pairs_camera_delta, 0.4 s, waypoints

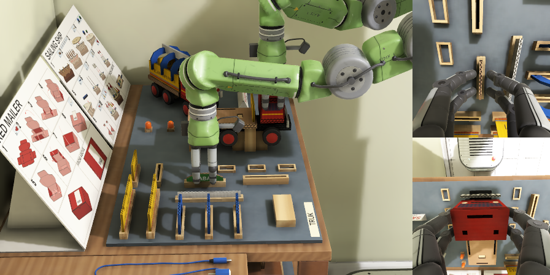R 160 -104 1694, 3 89 46, 0 46 -89, 85, tips 18 -52 147, 18 49 147, -18 49 147, -18 -52 147. L -3 85 1574, 3 89 45, -1 45 -89, 17, tips 18 17 147, 18 -16 146, -18 -17 146, -18 17 147. Base. Camera 833, -3 -89 -46

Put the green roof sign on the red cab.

R: position x=+1 y=+4 z=+2 rotation rx=-0.2 ry=-0.3 rz=+0.5 grip=-14 thumb thumb_x=+0 thumb_y=+10 thumb_z=+0 index index_x=+0 index_y=-20 index_z=-1 middle middle_x=+0 middle_y=-20 middle_z=-1 ring ring_x=+0 ring_y=+24 ring_z=-1 | L: position x=+0 y=+0 z=+0 rotation rx=+0.2 ry=+0.6 rz=+0.2 grip=-1 thumb thumb_x=+0 thumb_y=+0 thumb_z=+0 index index_x=+0 index_y=+0 index_z=+0 middle middle_x=+0 middle_y=+0 middle_z=+0 ring ring_x=+0 ring_y=-1 ring_z=-1 | base forward=+0 left=+0 turn_left=+0.0
